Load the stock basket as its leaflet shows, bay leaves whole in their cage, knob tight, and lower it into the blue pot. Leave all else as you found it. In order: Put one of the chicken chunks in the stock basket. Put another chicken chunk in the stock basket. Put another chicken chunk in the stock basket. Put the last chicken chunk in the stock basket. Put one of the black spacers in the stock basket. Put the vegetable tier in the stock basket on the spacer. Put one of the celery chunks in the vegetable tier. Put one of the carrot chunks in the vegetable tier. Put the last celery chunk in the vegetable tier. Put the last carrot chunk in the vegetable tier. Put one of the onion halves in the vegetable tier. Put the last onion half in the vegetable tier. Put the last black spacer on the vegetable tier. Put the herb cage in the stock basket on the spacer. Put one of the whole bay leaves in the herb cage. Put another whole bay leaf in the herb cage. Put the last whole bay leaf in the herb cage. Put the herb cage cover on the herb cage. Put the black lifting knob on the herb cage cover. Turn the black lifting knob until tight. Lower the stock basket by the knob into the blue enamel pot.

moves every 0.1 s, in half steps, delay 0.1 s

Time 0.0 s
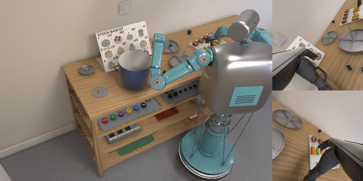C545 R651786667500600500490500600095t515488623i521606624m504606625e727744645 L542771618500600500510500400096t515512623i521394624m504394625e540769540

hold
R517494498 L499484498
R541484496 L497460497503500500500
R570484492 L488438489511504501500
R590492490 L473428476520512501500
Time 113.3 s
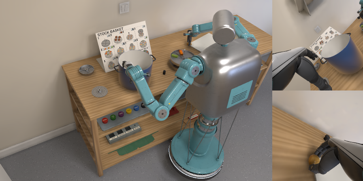C545 R624815721500600500508500600037t515517625i521569626m504571625e684737668 L494758547489594532531534411096t515512623i521394624m504394625e540779491

Rt500497500
Rt500501500
hold
R500502500
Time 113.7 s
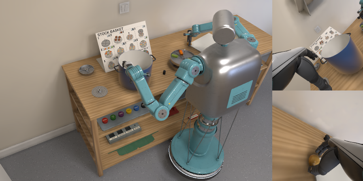C545 R624815721500600500508500600050t515513625i521579626m504579625e684737668 L494758547489594532531534411096t515512623i521394624m504394625e540779491

R502504499503500500500
R500508497506500500500
R502510496507500499500
hold
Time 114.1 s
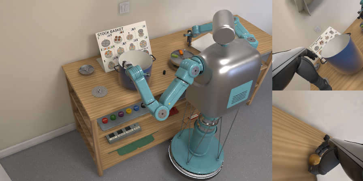C545 R624816721500600503508497600050t515514625i521580626m504579625e684737668 L494758547489594532531534411096t515512623i521394624m504394625e540779491

hold
hold
Rt500506500i500495500m500495500
R501502502
Rt500506500i500494500m500495500
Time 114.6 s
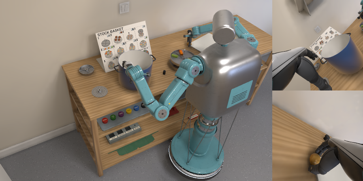C545 R625816721500600504508496600044t515517625i521577626m504576625e684738668 L494758547489594532531534411096t515512623i521394624m504394625e540779491

Rt500500499i500494500m500499500
Ri500497500
Rt500505499i500498499m500498499
hold
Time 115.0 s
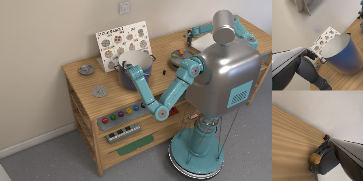C545 R625817721500600504508496600041t515517624i521573626m504575625e684738668 L494758547489594532531534411096t515512623i521394624m504394625e540779491

Rm500499500
hold
hold
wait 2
R500472500e501478502
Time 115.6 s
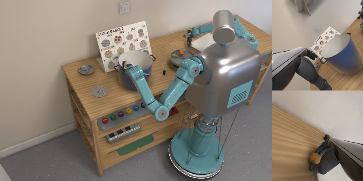C545 R625817721500600504508496600040t515519624i521574625m504575625e684738668 L494758547489594532531534411096t515512623i521394624m504394625e540779491

R499442496500498500500
R494424476500486500500
R493426450500472500500
R486438424500456500500
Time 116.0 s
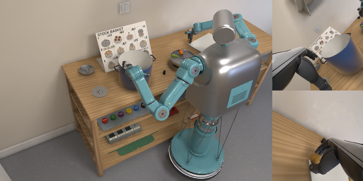C545 R624805717500600505501495600040t515519624i521574625m504575626e687732668 L493758547489594532531534411096t515512623i521394624m504394625e540779491

R482454404499446498500e554462492
R481464394499440498500e547468490
R481468394499440498500e549474489
R481468394499440498500e539480490
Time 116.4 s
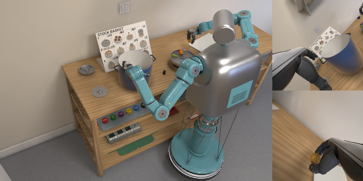C545 R620795697498600505462495592040t515519624i521574625m504575626e699724666 L493758547489594532531534411096t515512623i521394624m504394625e540779491

R481470394499440498500e529480491
R481472394497438500500e523480490
R483476395497440500500e517484493
R483492405497446500500e505490496
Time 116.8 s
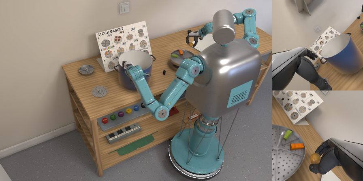C545 R617788674497600503426495567040t515519624i521574625m504575626e706719664 L493758547489594532531534411096t515512623i521394624m504394625e540779491

R485514423499456498500
R490534455500474500500
R497548481498490501500
R499532498
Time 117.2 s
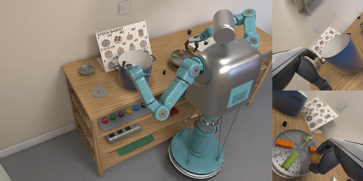C545 R614792661497600503411496545040t515519624i521574625m504575626e705720664 L494758547489594532531534411096t515512623i521394624m504394625e540778491

R500512500
hold
hold
R502512499499504498500
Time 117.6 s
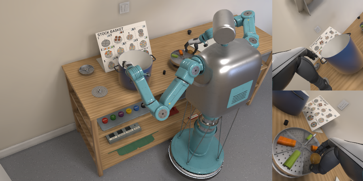C545 R614795661496600502411495545040t515519624i521574625m504575626e705723665 L494758547489594532531534411096t515512623i521394624m504394625e540778491

R502522496499508498500t501504500i500497500m500497499
R500526494500506500500
R500524497500504500500
R502520499
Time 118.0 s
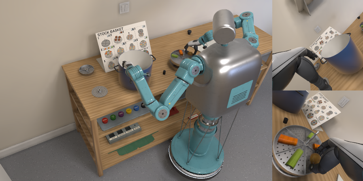C545 R615799660497600502413496549040t516519624i521574625m504574625e704726665 L493758547489594532531534411096t515512623i521394624m504394625e540778491

R500514500
hold
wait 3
Rt500503500i500498500m500499500
Rt500501500i500499500
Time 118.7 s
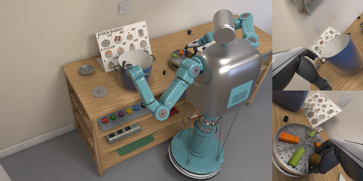C545 R615802660497600502413496549040t516518625i521574625m504574625e703728666 L494758547489594532531534411096t515512623i521394624m504394625e540778491

Rt500499500i500501500m500501500
Rt500499500i500502500m500501500
Rt500498500i500502500m500502500
Ri500503500m500502500
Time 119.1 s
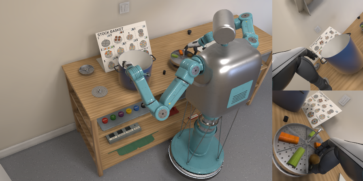C545 R615802660497600502413496549042t516517625i521575626m504575625e703728666 L494758547489594532531534411096t515512623i521394624m504394625e540778491

hold
hold
Rt499500500
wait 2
R500470500t500495500i500505500m500505500e500476497
R505444503500502500500e513458494
